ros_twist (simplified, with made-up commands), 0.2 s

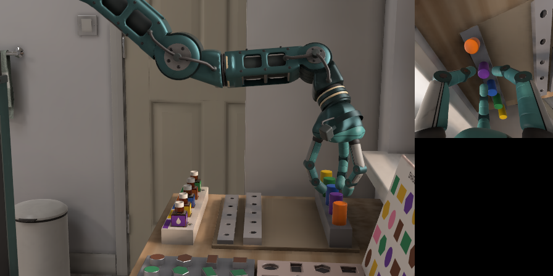R 640 -53 101, 0 0 -100, -62 78 0, 37, tips 0 -27 153, 23 13 153, -24 14 153. Base. Camera 471 -1232 422, -7 98 -19, 100 7 0

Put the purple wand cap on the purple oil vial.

twist: {linear: {x: -0.002, y: -0.005, z: -0.069}, angular: {x: 0.00, y: 0.00, z: 0.00}}
gripper: {position: 0.037}
thumb: {thumb_x: 0.000, thumb_y: 0.000, thumb_z: 0.000}
index: {index_x: 0.000, index_y: 0.000, index_z: 0.000}
middle: {middle_x: 0.000, middle_y: 0.000, middle_z: 0.000}
cmd_vel: {linear: {x: 0.000, y: 0.000}, angular: {z: 0.00}}
